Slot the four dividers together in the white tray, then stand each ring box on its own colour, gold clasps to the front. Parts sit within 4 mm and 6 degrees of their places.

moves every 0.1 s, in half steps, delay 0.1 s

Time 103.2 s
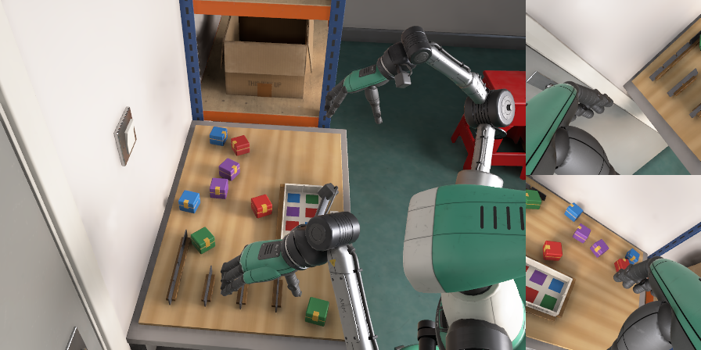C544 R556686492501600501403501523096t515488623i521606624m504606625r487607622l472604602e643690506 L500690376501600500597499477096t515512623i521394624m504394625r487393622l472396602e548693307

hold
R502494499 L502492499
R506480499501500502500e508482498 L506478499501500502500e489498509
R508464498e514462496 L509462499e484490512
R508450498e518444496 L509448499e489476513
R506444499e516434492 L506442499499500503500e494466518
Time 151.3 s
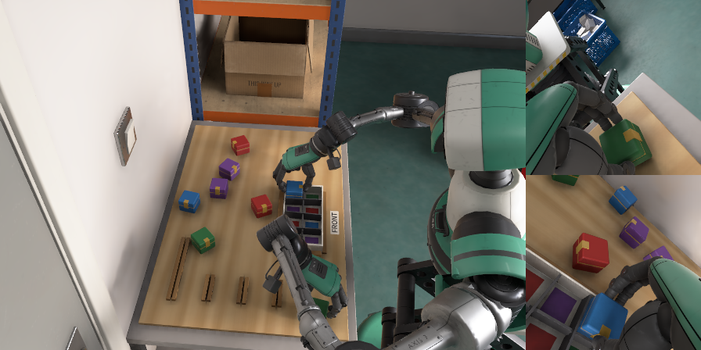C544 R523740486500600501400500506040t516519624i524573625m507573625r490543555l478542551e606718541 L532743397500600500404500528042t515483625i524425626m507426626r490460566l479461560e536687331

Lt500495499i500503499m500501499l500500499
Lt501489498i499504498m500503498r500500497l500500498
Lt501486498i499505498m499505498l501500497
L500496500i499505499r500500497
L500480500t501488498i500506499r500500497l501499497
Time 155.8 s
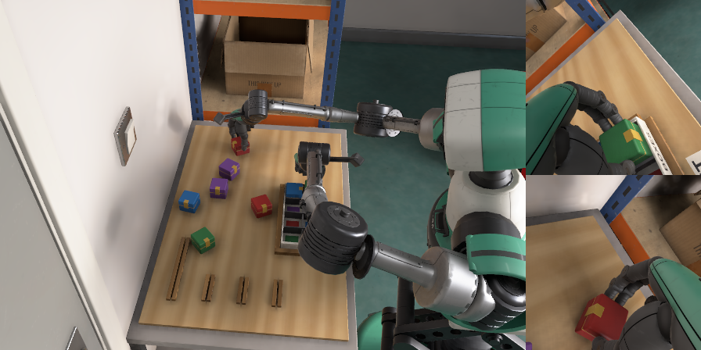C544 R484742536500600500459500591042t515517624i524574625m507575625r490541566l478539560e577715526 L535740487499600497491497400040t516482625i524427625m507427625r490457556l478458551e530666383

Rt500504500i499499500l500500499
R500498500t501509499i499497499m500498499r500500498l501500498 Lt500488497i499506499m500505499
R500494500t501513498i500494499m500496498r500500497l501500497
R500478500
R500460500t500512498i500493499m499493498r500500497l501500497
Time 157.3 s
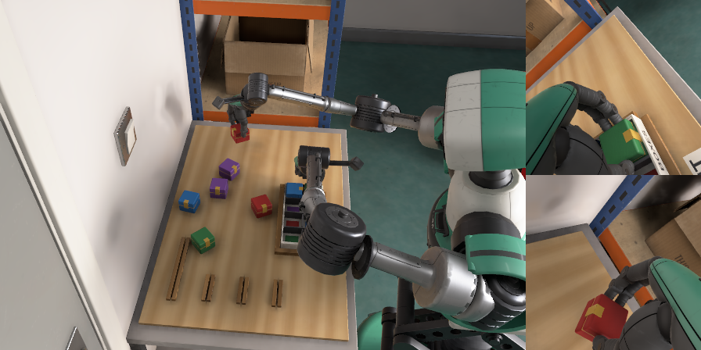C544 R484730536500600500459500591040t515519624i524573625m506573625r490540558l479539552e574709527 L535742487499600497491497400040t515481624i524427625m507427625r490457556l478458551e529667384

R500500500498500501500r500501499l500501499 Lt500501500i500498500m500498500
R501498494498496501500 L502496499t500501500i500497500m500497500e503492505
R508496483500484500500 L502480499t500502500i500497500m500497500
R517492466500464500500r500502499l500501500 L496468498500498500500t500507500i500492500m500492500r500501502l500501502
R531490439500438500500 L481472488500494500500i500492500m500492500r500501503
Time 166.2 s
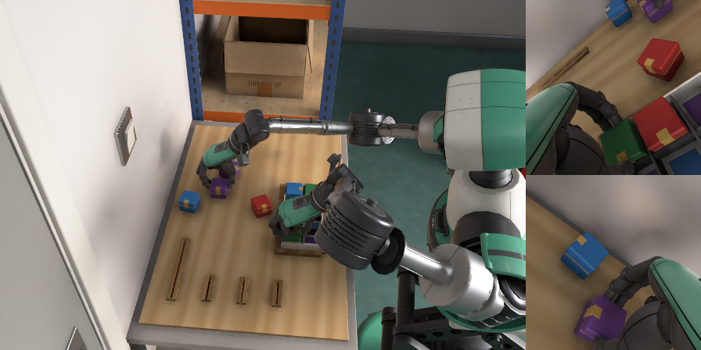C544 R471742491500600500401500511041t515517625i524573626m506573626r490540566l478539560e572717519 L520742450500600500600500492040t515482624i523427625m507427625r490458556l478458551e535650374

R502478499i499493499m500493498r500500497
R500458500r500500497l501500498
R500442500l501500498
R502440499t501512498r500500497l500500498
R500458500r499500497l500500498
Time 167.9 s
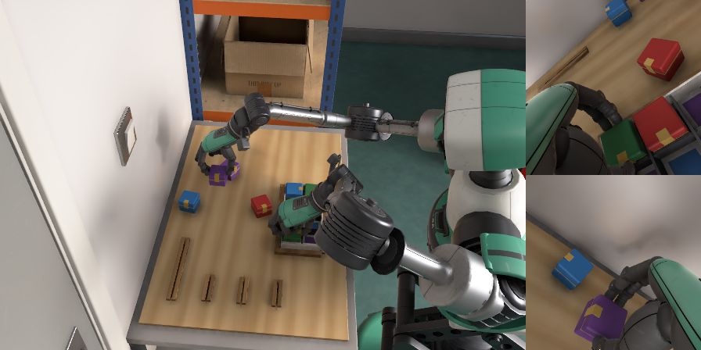C544 R472729491500600500401500510040t515518624i523573625m507573625r490542556l478541551e569712519 L519742450500600500600500492044t515484624i524425625m507425625r490458556l478458551e535650374

R573488446500444500500e536510536 L489466478500510500500t500507500r500501504
R596488432500428500500 L472472451500526500500t500505500r501503504l501502506
R606490424500420500500 L451472420500542500500r500501505l500501503e517500367
R606492421499418498500 L437472398500554500500l500500503e529522337
R607494418499416498500 L434476393500558500500r500500504l500500502e532566323
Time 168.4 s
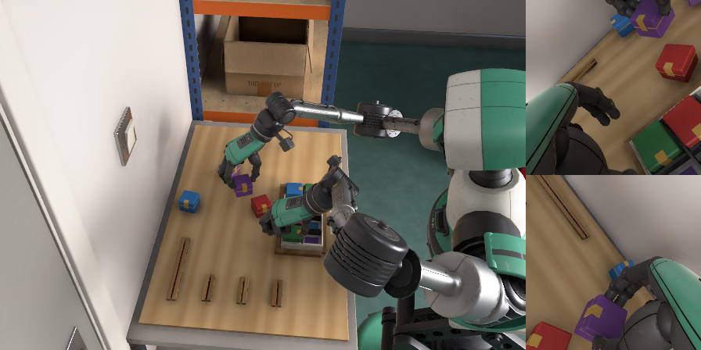C544 R491728478499600501407499462040t515518624i523572625m507573625r490542556l478541551e578716527 L514734441500600500597500475060t515491624i524416625m507416625r490460561l478460556e538648357

R608500420499416498500 L445488407500550500500r500500502e532584354
R607502423499418498500 L459496433500534500500r500500502e527568406
R608506424498418497500 L476500465498520501500r500500502l501500501e516540453
R605506426497420499500 L490498487
R590510436499432498500
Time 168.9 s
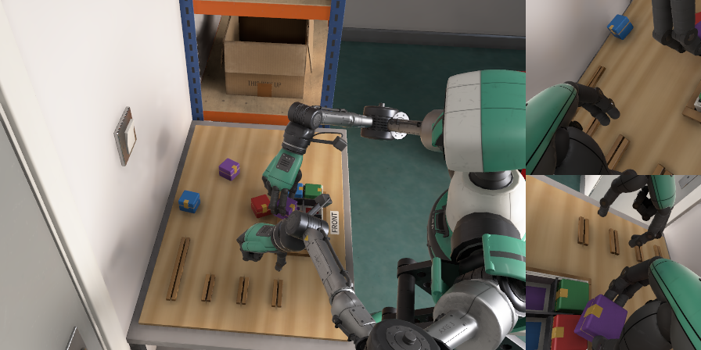C544 R518728458499600501456500410040t515518624i523572625m507573625r490542556l478541551e582719528 L501731420500600501582501442060t515491624i524416625m507416625r490460565l478460558e545662326

R561512453499452498500 Ll500501501
R533508473499472498500
R514506489
hold
R503500501499500498500
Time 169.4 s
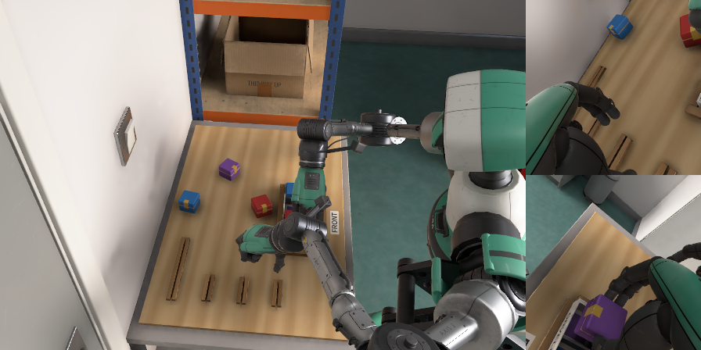C544 R532730448499600500492500400039t515518624i523572625m507573625r490542556l478541551e581722525 L501731420500600500581500442060t515491624i524416625m507416625r490460566l478461559e545663325

R500498500
hold
R500502500
R500508500501500497500
R500514500502498496500
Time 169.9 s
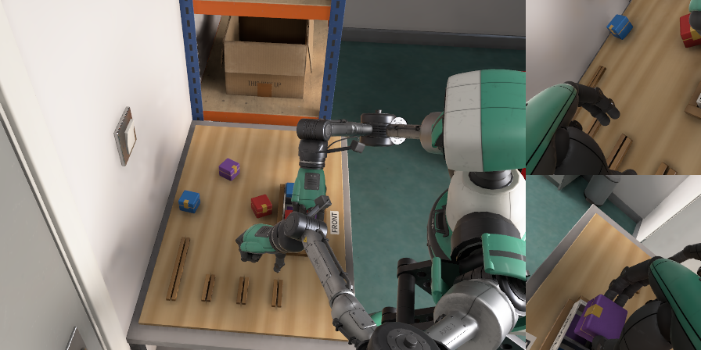C544 R533730448500600500492500400039t515518624i523572625m507573625r490542556l478541551e581722525 L501731420500600500581500442060t515491624i524416625m507416625r490460566l478461560e545663325

R500518500
R500524500
R500532500
R502534499
R502532499
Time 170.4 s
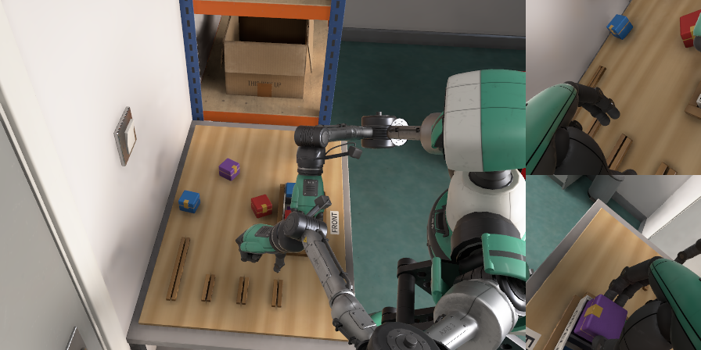C544 R533736448502600501493501400039t515518624i523572625m507573625r490542556l478541551e583724525 L501731420500600500581500442060t515491624i524416625m507416625r490460566l478461560e545663325

R500522500
R501510502
hold
hold
hold
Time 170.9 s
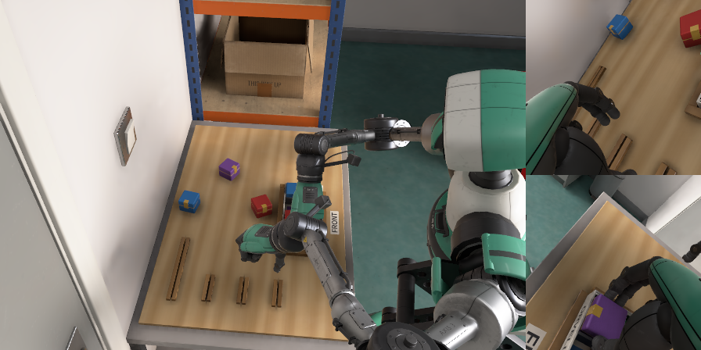C544 R533741448502600501493501400039t515518624i523572625m507573625r490542556l478541551e585726525 L501731420500600500581500442060t515491624i524416625m507416625r490460566l478461560e545663325

R500500500t500506499i500497499m500497499
R500502500t500499500i500499500m500499500
Ri500501500m500501500
R500498500t500499500i500502500m500502500 L501498502500502500500
R500484500t500499500i500503500m500503500 L499498514500506500500
R498468501500502500500t500498500i500503500m500504500 L499496533500510500500
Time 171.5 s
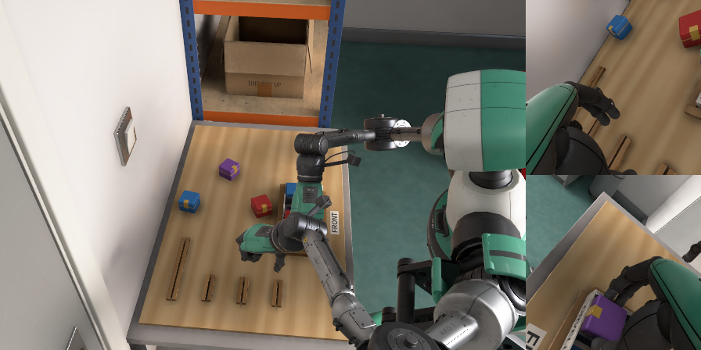C544 R533741448502600501493501400043t515516624i524574625m507574625r490542556l478541551e585726525 L501731420500600500581500441060t515491624i524416625m507416625r490460566l478461560e545663325

R495462515500508500500t500493500i500509500m500509500r500500503l500500502 L500496566500518500500
R490466534500516500500i500509500m500509500r500499504l500499503 L502498595500526500500e458484577
R478462567500532500500r500497505l501498506 L503504616500532500500e454486594
R467454595498546501500r500499505l500499504 L501506621500534500500e457494599
R463450612498554501500r500499504 L501510621500536500500e461508601
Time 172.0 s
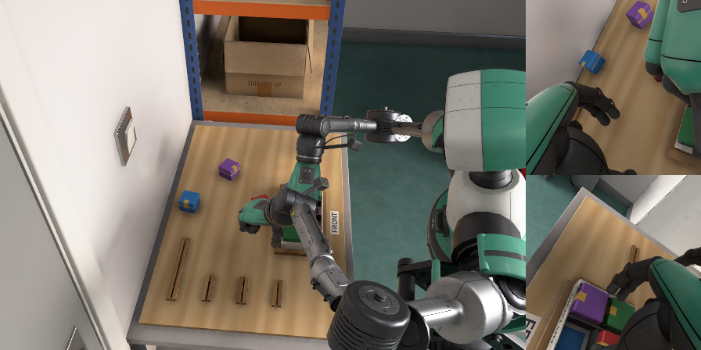C544 R529731457502600501476501403060t515509624i524584625m507584625r490540561l479540555e586722529 L501731442500600500567500425060t515491624i524416625m507416625r490460566l478461560e537660340

R462452615500556500500r500501503l500500502 L500514619501534502500e466520601
R461456616503558501500r500500502 L498520616501534502500e470530600
R459456617501558502500t500501500r500500502 L499520609503532501500e478538594
R462460617501558502500l501500502 L501518582503524501500e486534572
R462462617501558502500 L499512552503514501500
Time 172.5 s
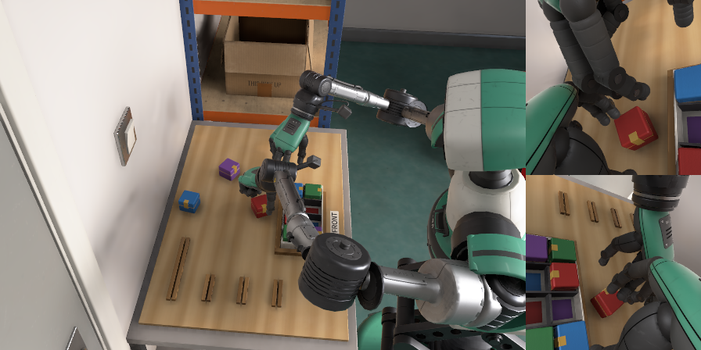C544 R519720487501600499432500427060t515509624i524584625m507584625r490540565l478540558e596714539 L501736471501600499542499409060t515491624i524416625m507416625r490460566l478461560e529665366

R463466612503556501500 L499506524501506502500
R465470604503552501500
R474480579503540501500
R482490551501526502500
R492496521
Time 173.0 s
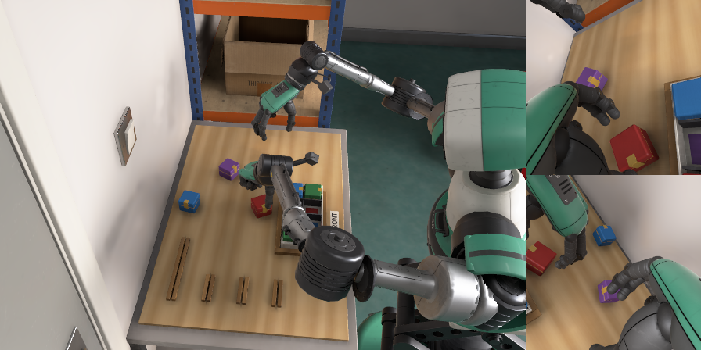C544 R510713512500600500407500462060t515509624i524584625m507584625r490540566l479540559e600708543 L501737476500600500538500408060t515491624i524416625m507416625r490460566l478461560e528668373

R499498506
R500500500502500499500
hold
hold
hold
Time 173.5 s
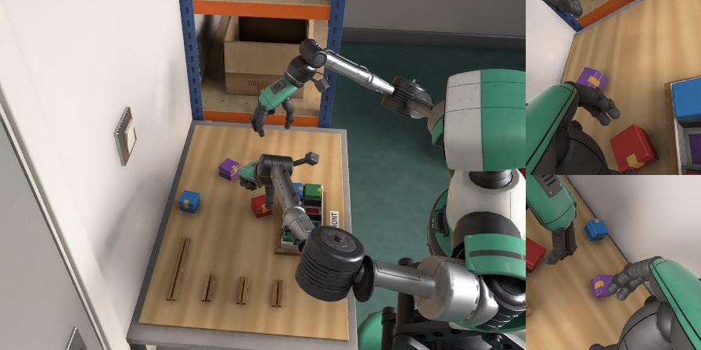C544 R509712514500600500406500465060t515509624i524584625m507584625r490540566l479540559e600707544 L501737476500600500538500408060t515491624i524416625m507416625r490460566l478461560e528668372

hold
R486506497500512500500 L500512500t500494500i500505500m500505500
R466518495500530500500 L498526501500498500500
R431544491500558500500 L498532501i500505500m500505500
R402568490502582499500 L497528499t500496500i500505500m500505500
R388584486502596499500 L499518498t500496500i500505500m500505500
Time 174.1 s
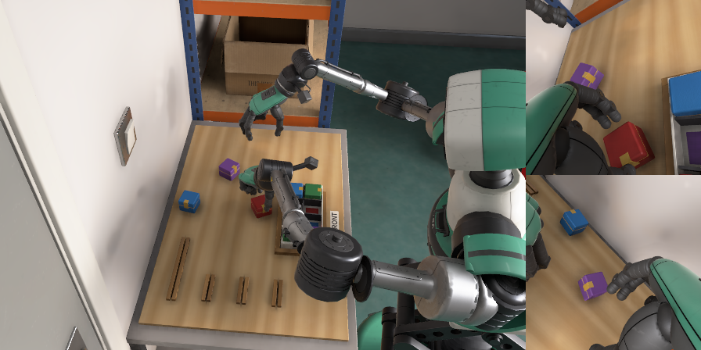C544 R499718513500600500400500493060t515509624i524584625m507584625r490540566l479540559e595709541 L501742476500600500539500408050t515486624i524421625m507421625r490460566l478461560e527670373

R390586485503596501500 Lt500496500i500505500m500505500
R417570487504574502500 Lt500496500i500505500m500505500
R448546492504546502500 Lt500501500i500505500m500505500
R477522497501522502500 Lt500498500i500501500m500501500
R493508500501508502500 Lt500492499i500501500m500502499r500500498l501500499
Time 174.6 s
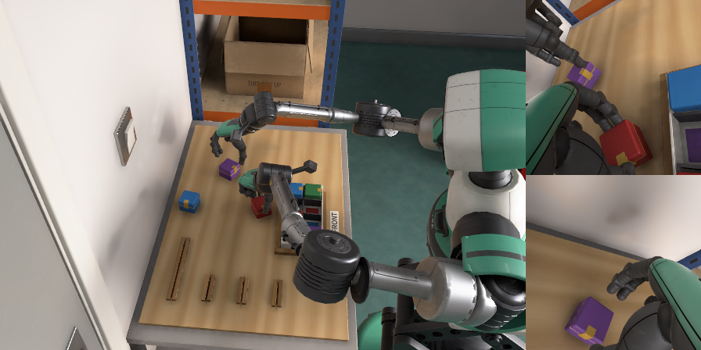C544 R478735510500600500415500553060t515509624i524584625m507584625r490540566l479540559e576714526 L500744476500600500539500408042t515484624i524428625m507427626r490460566l478461560e527671374

R500500500 Lt501486498i499502499m500503498r500500497l501500497
L500496500i499504499m499505498
L500480500t501488498i499507499m499507498r500500497l501499497
L500460500r500500497l501499497
L502448499e505476497
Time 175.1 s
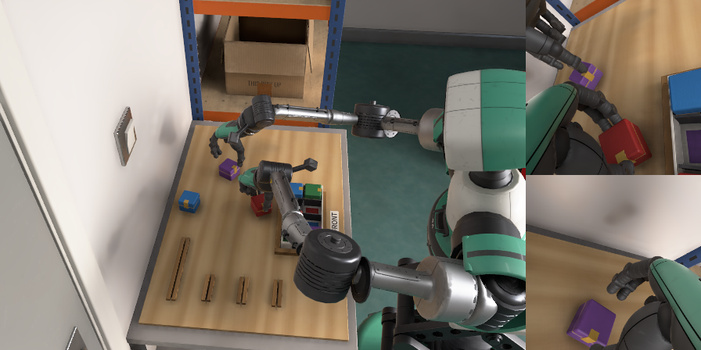C544 R477736510500600500416500555060t515509624i524584625m507584625r490540566l479540559e575714525 L500741476500600500539500408040t515481624i523427625m506427625r490460563l479461556e527671373

L504446500499498498500r500500497l500500498e507474496
L513458499502488499500e508470498
L525474499500476500500r500499497l500500498e514458501
L546486495500458500500e520446509
L563488496500442500500e519454519
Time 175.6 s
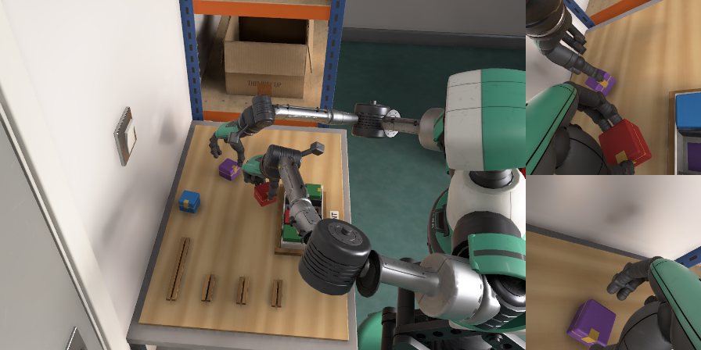C544 R477735510500600500416500554060t515509624i524584625m507584625r490540566l479540559e575714525 L504731475500600500550500413040t515481624i523427625m506427625r490460559l479460553e529663372

L578496494500428500500t500488498r500499498l500499499e521460534
L584496495500420500500
L590502494500416500500
L590504494500416500500m500506499r499499499l500499499
L574506495500430500500e535480580
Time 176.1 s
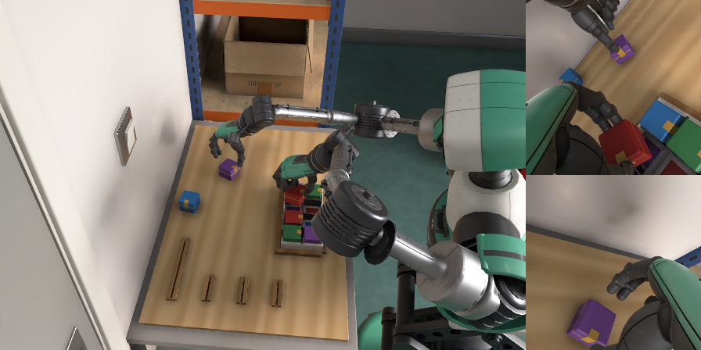C544 R477736510500600500416500554060t515509624i524584625m507584625r490540566l479540559e575714525 L524730474500600501592500462040t515481624i523427625m506427625r490458557l479459552e535652382

L552506496497452499500e520498556
L527504498497472499500e503512528
L511504498e497512511
L502500499
hold
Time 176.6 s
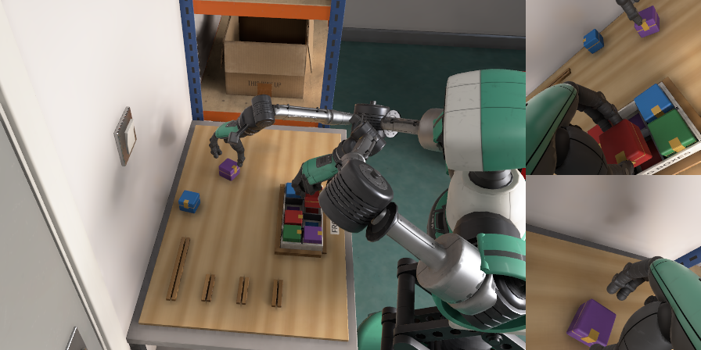C544 R477736510500600500416500554060t515509624i524584625m507584625r490540566l479540559e575714525 L534732474500600500600500492040t515481624i523427625m506427626r490458556l478458551e539652394

Ri500499500
R500508500t500505500i500495500m500495500 L501502502
R499520498500502500500 L501508502502502499500e492512498
R499528498t500505500i500495500 L501516502e483526496
R500528500500502500500t500504500i500495500m500495500 L502520499e486526499
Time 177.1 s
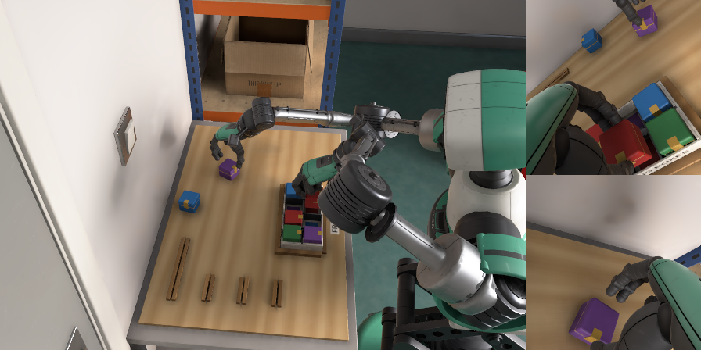C544 R477738510500600500417500555052t515513624i524580625m507580625r490540566l479540559e575715524 L534733474500600500600500491040t515481624i523427625m506427626r490458556l478458551e539652394

R500520500t500504500i500495500m500495500 L502528499501500502500e486532504
Rt500504500i500495500m500495500 L500532500e482544504
R502502499t500504500i500495500m500495500 L500534500e480546503
Rt499500500i500495500m500495500 L500530500e487536501
Ri500499500m499500500 L502522499e493524504
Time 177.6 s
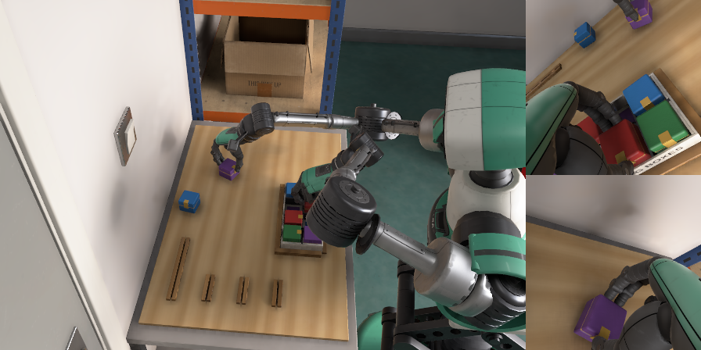C544 R477742510500600500417500556042t515517625i524574626m507574625r490540566l479540559e576716524 L534740474500600501600501491040t515481624i523427625m506427626r490458556l478458551e534662395

Rt500505499i500499499m499499499
Rt501511498i500498499m500498499r500500497l500500498
Rt502514498i499495499m500496499
R500486500t501511498m500495499r500500497l501500497
R500468500t501511499i499493499m500494499r500500497
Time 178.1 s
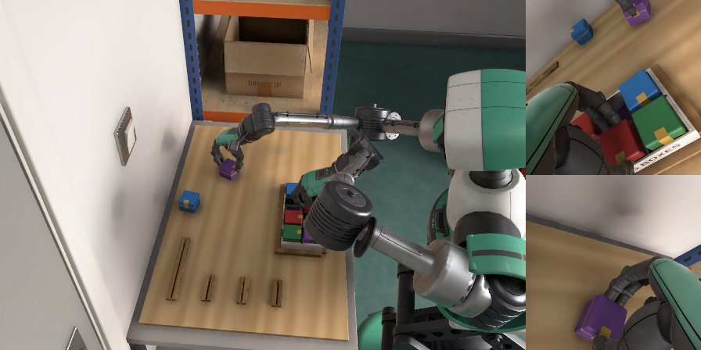C544 R477742510500600500417500556040t515519624i524574625m506574625r490540563l479540558e576716524 L534742474499600501600501491040t515481624i523427625m506427626r490458556l478458551e533665395

R500448500r500500497l501500498
R499436498r500500497l500500498
R500446500r500500497l500500498
R500474500
Rt501512498r500501497l500501498
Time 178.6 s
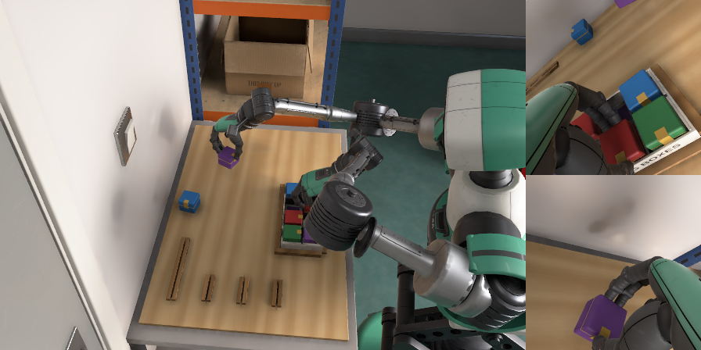C544 R477729510500600500417500556040t515518625i523573625m507573625r490540559l479540554e573712524 L534742474499600501600501491040t515481624i523427625m506427626r490458556l478458551e533665395

R500500500 L500500500
Re501494506
Rr499501499l500501498
Lt500492499i500504499m500505499r500499500
L500500500t500498500i500501500m500501500r500499500
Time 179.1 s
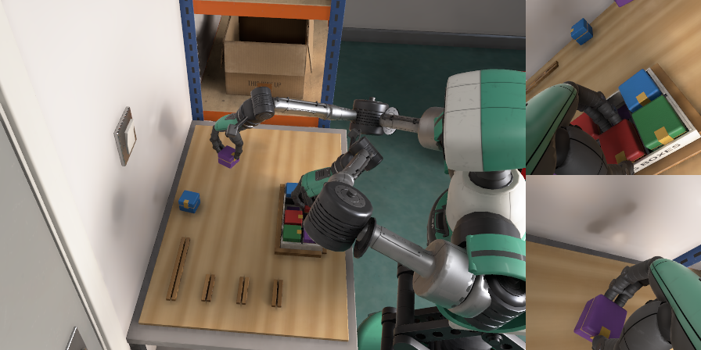C544 R477730510500600500417500556040t515518624i523573625m507573625r490541557l478541552e573711525 L534742474499600501600501491040t515481624i523427625m506427626r490458556l478458551e533665395

Rr500502499 L500502500t500501500i500499500m500499500r500501500
Lt500501500i500498500m500498500r500501500
L502498499t500502500i500498500m500498500
L502482499t500502500i500497500m500498500
L500466496t500506500i500494500m500493500r500500502l500501501
